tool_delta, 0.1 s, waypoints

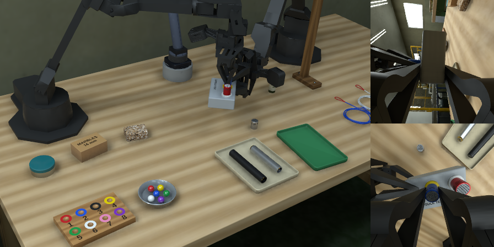R 140 660 1208, -1 100 1, -29 1 -96, 19. L 155 698 1241, -50 2 -87, 0 100 2, 32. Camera 1597, 2 55 83, 100 -4 0

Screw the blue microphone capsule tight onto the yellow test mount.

R500500500500500535496 L501499500500500500496
